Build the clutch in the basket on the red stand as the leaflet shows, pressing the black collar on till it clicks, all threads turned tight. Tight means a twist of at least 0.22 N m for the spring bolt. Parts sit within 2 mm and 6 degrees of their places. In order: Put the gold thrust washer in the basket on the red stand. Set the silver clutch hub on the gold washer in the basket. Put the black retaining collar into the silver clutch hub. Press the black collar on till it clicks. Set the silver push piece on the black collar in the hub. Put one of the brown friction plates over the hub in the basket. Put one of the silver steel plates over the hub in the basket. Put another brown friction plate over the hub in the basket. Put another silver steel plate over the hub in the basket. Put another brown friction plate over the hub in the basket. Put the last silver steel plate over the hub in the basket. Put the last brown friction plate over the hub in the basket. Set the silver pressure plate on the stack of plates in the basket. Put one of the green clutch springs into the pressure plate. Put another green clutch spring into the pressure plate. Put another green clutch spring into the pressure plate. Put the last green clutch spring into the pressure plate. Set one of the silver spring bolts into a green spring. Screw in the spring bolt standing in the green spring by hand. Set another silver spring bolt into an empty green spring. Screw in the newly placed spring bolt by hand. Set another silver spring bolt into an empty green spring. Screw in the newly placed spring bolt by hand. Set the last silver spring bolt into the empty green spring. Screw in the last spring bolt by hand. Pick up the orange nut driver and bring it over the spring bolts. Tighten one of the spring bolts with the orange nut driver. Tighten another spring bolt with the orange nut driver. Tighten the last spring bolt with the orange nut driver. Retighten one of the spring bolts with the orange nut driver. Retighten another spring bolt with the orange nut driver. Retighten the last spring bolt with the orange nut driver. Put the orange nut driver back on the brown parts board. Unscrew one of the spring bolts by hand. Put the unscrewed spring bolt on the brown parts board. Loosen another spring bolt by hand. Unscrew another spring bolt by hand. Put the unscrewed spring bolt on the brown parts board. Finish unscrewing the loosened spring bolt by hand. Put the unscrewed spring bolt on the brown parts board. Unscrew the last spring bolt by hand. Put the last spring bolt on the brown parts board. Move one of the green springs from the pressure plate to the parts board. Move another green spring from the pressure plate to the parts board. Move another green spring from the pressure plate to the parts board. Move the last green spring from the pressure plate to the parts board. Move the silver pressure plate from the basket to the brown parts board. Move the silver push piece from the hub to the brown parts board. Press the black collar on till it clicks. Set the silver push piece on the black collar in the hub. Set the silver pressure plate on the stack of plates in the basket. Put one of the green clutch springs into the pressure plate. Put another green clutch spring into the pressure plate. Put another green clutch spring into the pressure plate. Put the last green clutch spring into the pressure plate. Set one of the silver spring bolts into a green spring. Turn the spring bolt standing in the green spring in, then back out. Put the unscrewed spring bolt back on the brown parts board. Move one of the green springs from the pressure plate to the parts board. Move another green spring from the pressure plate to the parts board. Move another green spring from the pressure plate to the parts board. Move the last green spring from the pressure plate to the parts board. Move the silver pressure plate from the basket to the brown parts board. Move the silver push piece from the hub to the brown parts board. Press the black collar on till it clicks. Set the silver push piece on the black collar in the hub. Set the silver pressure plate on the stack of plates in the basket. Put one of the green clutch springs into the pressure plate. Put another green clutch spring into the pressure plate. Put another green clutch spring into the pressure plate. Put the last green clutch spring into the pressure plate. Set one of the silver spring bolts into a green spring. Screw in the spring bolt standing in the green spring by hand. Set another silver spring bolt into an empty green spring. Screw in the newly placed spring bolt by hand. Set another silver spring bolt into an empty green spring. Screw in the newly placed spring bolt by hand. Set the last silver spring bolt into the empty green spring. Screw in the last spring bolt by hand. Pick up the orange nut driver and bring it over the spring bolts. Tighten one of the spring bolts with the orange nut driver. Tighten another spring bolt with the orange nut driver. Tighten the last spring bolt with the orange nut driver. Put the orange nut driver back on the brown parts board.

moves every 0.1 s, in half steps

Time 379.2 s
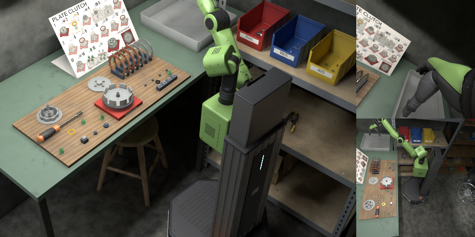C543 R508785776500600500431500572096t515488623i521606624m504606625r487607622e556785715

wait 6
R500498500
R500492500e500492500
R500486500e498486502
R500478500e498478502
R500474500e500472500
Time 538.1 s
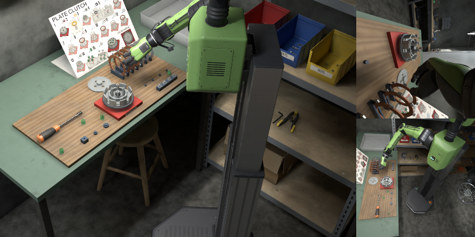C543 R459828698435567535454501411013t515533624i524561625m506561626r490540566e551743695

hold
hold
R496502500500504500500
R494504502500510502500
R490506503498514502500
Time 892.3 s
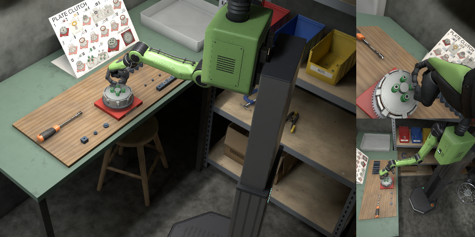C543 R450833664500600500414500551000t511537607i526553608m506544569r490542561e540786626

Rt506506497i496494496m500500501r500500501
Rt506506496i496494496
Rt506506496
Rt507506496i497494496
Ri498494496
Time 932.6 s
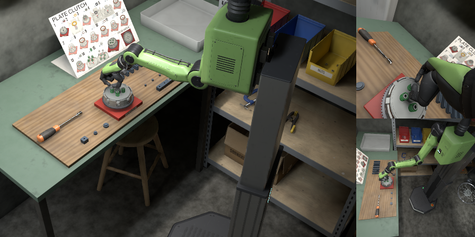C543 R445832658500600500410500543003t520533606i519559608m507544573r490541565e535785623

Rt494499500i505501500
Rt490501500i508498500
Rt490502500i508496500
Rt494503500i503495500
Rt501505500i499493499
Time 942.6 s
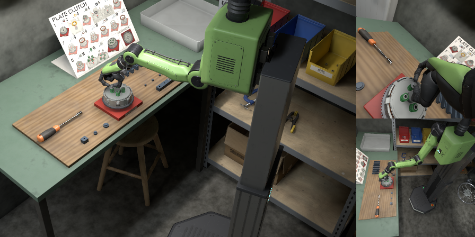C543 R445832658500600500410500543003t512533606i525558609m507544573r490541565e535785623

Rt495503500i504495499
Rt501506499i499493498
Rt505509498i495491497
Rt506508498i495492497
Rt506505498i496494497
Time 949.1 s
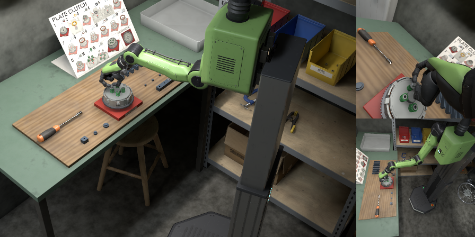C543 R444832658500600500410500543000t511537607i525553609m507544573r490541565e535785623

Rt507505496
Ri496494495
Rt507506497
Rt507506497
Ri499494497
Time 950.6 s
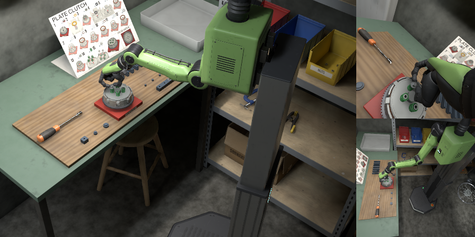C543 R445832658500600500410500543000t509535606i527555608m507544573r490541565e535785623

Rt506509497i494491496
Rt507506498
hold
hold
Rt506506497i497494496
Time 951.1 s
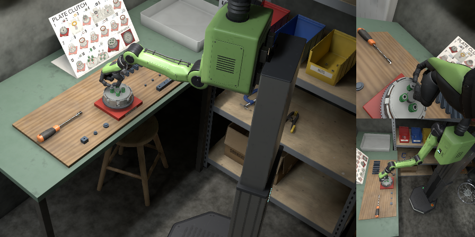C543 R444832658500600500410500543000t512537607i524554609m507544573r490541565e535785623

Rt507506497
Rt507506496
Rt507506496i498493496
hold
Rt506506496
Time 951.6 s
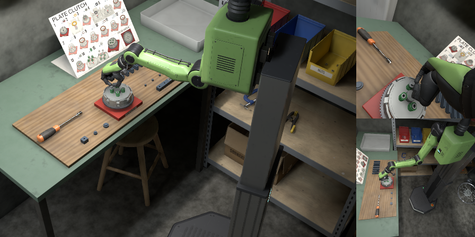C543 R445832658500600500410500543000t516537606i519553608m507544573r490541565e536785623

Rt504497500i500502500
Rt504496500i499505500
Rt504496500i499507501
Rt500498500i501505501
Rt495499500i505501500
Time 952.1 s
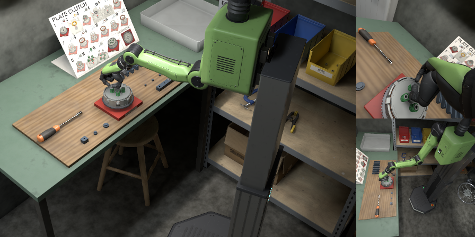C543 R444832657500600500410500543004t519533606i519560609m507544573r490541565e535785623

Rt490501500i508498499
Rt490502500i508496499
R500500500t494503500i503496500
Rt501505499i499494499
Rt505508498i495491497
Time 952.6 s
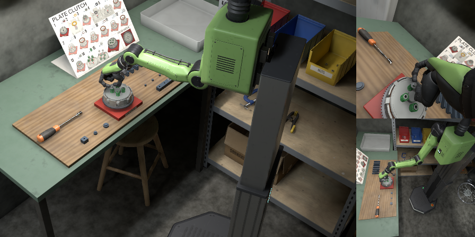C543 R445832658500600500410500543000t510537606i526553608m507544573r490541565e535785623

Rt506508498i495491497
Rt506505498i496494497
hold
Rt507505497i496494495
hold
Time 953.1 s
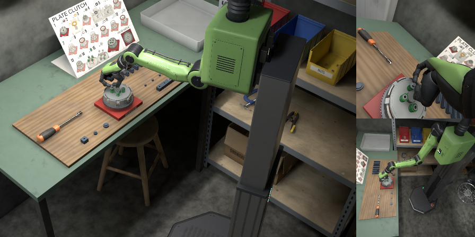C543 R444832658500600500410500543000t512536607i523554609m507544573r490541565e535785623

Rt508506496
Ri498494496
Rt507507496
hold
hold
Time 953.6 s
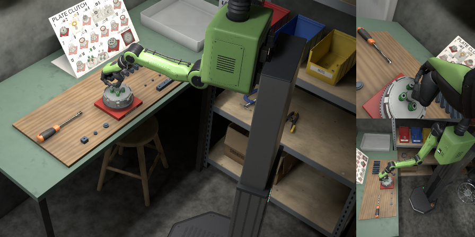C543 R445832658500600500410500543000t516537606i520554608m507544573r490541565e536785623

Rt504497500i499503500
Rt504496500i498506500
Rt503496500
Rt497498500i503503500
Rt492500500i507499500
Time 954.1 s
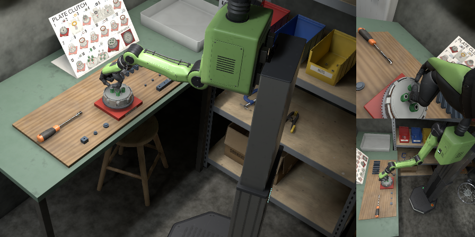C543 R444832657500600500410500543004t517533606i520559608m507544573r490541565e535785623

Rt490502500i509497500
Ri505496500
Rt498504500i501495499
Rt503507499i496492498
Rt506509498i495491497
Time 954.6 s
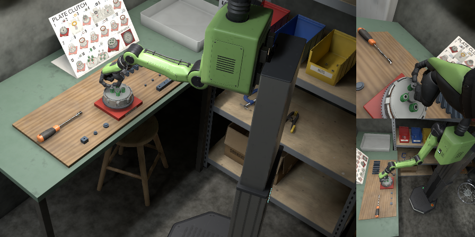C543 R444832658500600500410500543000t510537606i526553608m507544573r490541565e535785623

Rt506505498
Ri496494496
Rt507505497
hold
Rt507506496i497494495
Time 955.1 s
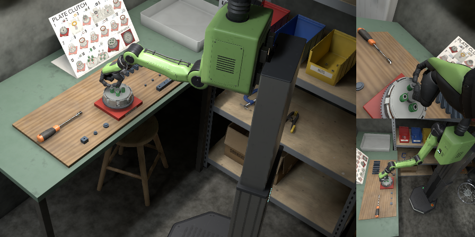C543 R445832658500600500410500543000t514536607i524553609m507544573r490541565e535785623

Rt506507496i496494495
Rt506507496
hold
Rt505508496i501493497
Rt502499499i500502500
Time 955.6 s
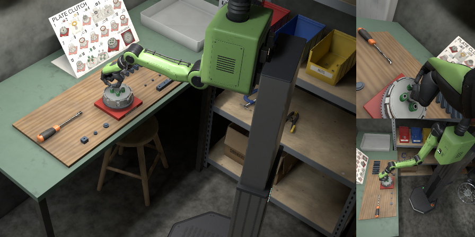C543 R445832658500600500410500543000t518535607i519554608m507544573r490541565e535785623

Rt502498499i499505500
hold
Rt498498500i501504500
Rt494499500i506501500
Rt490501500i509498500
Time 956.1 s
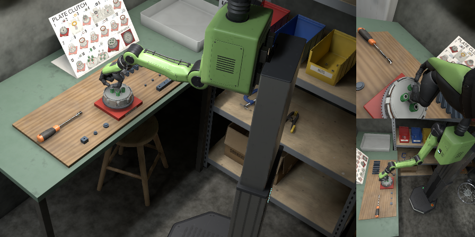C543 R445832658500600500410500543004t515533606i522559608m507544573r490541565e536785623

Rt490502500i507496500
Rt495503500i502495500
Rt502506499i498493498
Rt506509498i495491497
Rt507507498i496493497
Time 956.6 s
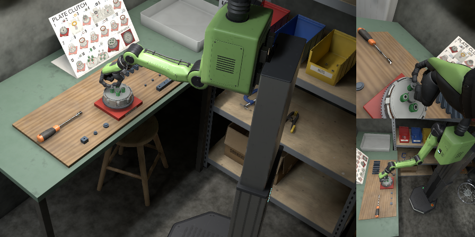C543 R444832658500600500410500543000t510538606i525553609m507544573r490541565e535785623

Rt506505498
Ri496494496
Rt507505497
hold
Rt507506496
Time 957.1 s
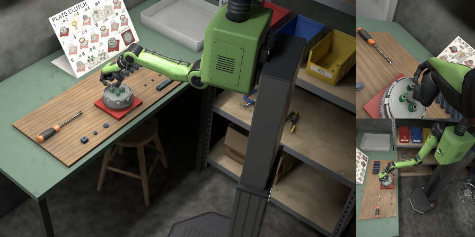C543 R444832658500600500410500543000t513537607i522554609m507544573r490541565e535785623

Rt507506496i498494495
Rt507506496
hold
Rt504498500i499502500
Rt504497500i499504501
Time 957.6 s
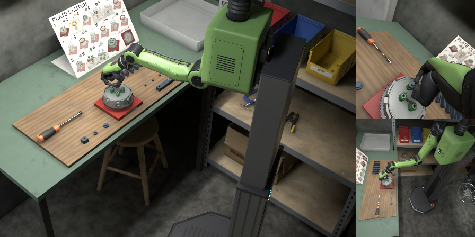C543 R445832658500600500410500543000t516536606i519554608m507544573r490541565e536785623

Rt504495500i498507501
Rt501497500i499505501
Rt496499500i504502500
Rt491501500i508498500
Rt490502500i509496500
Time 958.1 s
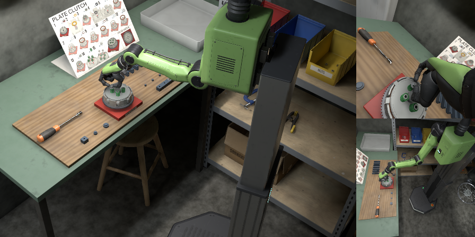C543 R445832658500600500410500543003t513533606i524558609m507544573r490541565e535785623

Rt493503500i504496499
Rt500505499i500494498
Rt505508498i496492497
Rt506509498i495491497
Rt506505499
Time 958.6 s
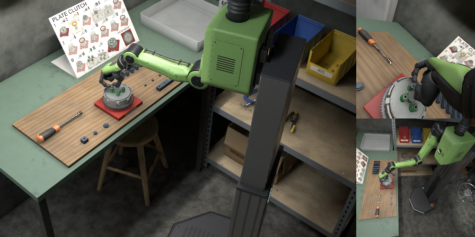C543 R444832658500600500410500543000t511538606i526553609m507544573r490541565e535785623

Rt506505498
Ri495494496
Rt507505496i495494495
hold
Rt507506496i498494495
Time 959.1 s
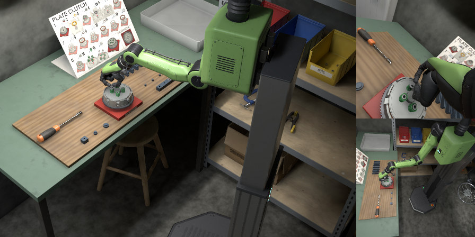C543 R444832658500600500410500543000t514537606i521553608m507544573r490541565e535785623

Rt507506496i499494496
hold
hold
Rt504497500i499503500
Rt504496500i498506501
Ri499507501
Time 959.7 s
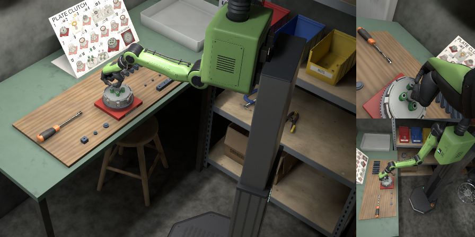C543 R445832658500600500410500543001t518534606i519556608m507544573r490541565e536785623

Rt498498500i502504500
Rt493500500i507500500
Rt490501500i509497500
Rt491502500i506496500
Rt496504500i501495499
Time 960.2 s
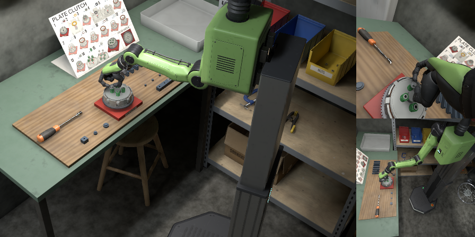C543 R445832658500600500410500543002t510534606i527557608m507544573r490541565e535785623

Rt503507499i497493498
Rt506509498i495491497
Rt507506498
hold
Ri496494496
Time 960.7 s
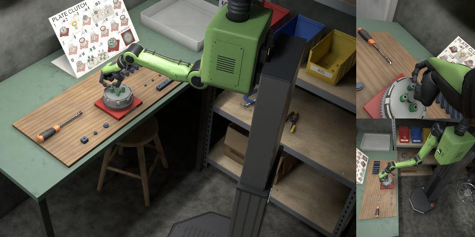C543 R444832658500600500410500543000t511538606i526553609m507544573r490541565e535785623

Rt507505497
Ri496494495
Rt507505496i496494495
Rt507506496
Rt507506496i499494496
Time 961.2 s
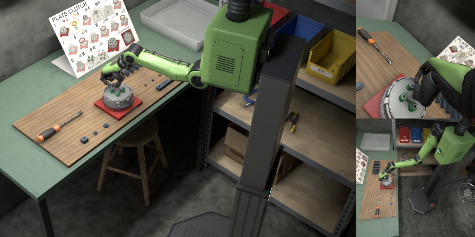C543 R445832658500600500410500543000t515537606i519553608m507544573r490541565e536785623

hold
Rt504497500i499502501
Rt504496500i498505501
Rt504496500i498507501
Rt500498500i501505500
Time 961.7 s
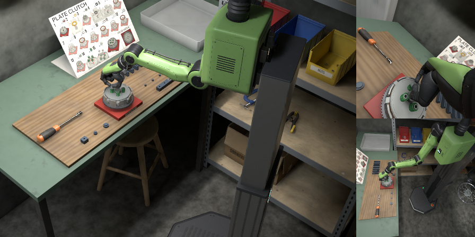C543 R445832658500600500410500543002t519534606i518558608m507544573r490541565e535785623

Rt495499500i505501500
Rt490501501i508498500
Rt490502500i508496500
R500500500t494503500i503496500
Rt501505499i499494498
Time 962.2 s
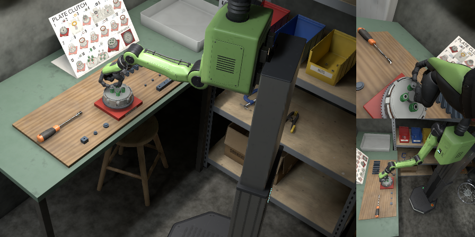C543 R445832658500600500410500543001t508535606i527556608m507544573r490541565e535785623

Rt505508498i495491497
Rt506508497i495491496
Rt506505498i496494497
hold
Rt507505497
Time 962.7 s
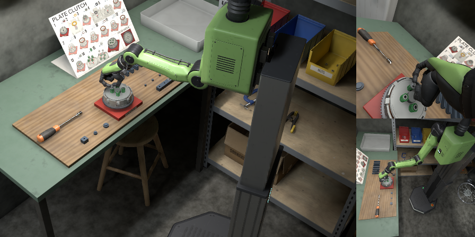C543 R444832658500600500410500543000t511537606i524553609m507544573r490541565e535785623

Ri497494496
Rt507506497
Rt507506496i497494496
Rt507506496
hold
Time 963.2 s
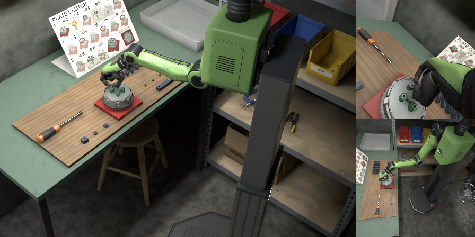C543 R445832658500600500410500543000t515537606i521554608m507544573r490541565e536785623

Rt506506497
Rt504497500i498504500
Rt504496500i498506500
Rt503496500
Rt497498500i502503500
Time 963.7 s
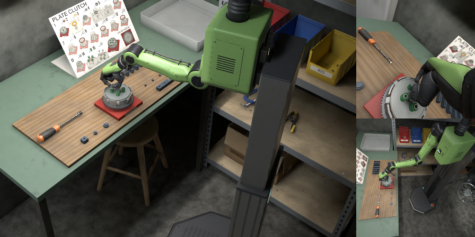C543 R445832658500600500410500543003t519533606i518558608m507544573r490541565e536785623

Rt492500500i507500500
Rt490501500i509497500
Rt493502500i506496500
Rt498504500i501494499
Rt503507499i496492498
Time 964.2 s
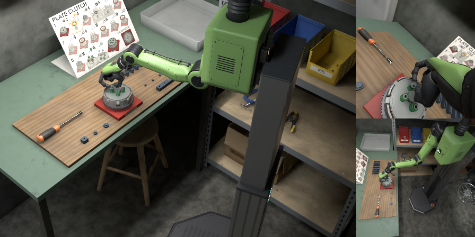C543 R445832658500600500410500543000t509535606i527555608m507544573r490541565e535785623

Rt506509498i495491497
Rt506505498
Ri496494496
Rt506505497
Rt507505497
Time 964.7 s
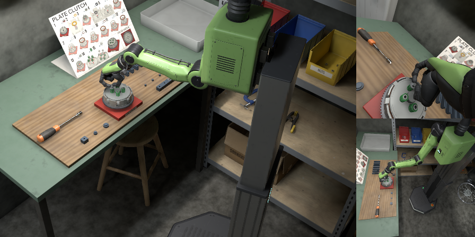C543 R444832658500600500410500543000t511537606i525553609m507544573r490541565e535785623

Ri495494495
Rt507506496
Rt507507496
Ri500494496
Rt505508496
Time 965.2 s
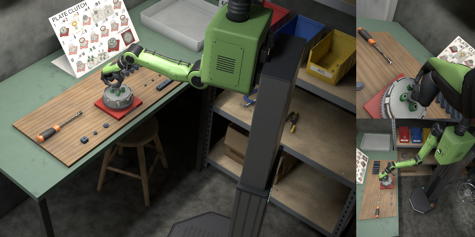C543 R445832658500600500410500543000t517535607i519554608m507544573r490541565e535785623

Rt503500499i500502500
Rt503498499i500505500
Ri499506500
Rt498498500i501504500
Rt493500500i505500500
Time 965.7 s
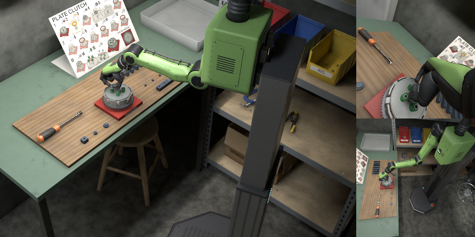C543 R445832658500600500410500543004t520533606i519559608m507544573r490541565e536785623

Rt490501500i509497500
Rt490502500
R500500500t496503500i503495500
Rt502506499i498493498
Rt506509498i495491497
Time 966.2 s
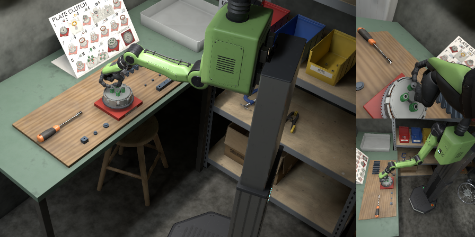C543 R445832658500600500410500543000t510536606i526554608m507544573r490541565e536785623

Rt506506498i495493497
Rt506505498
hold
Rt506505497i497494496
Rt506506496
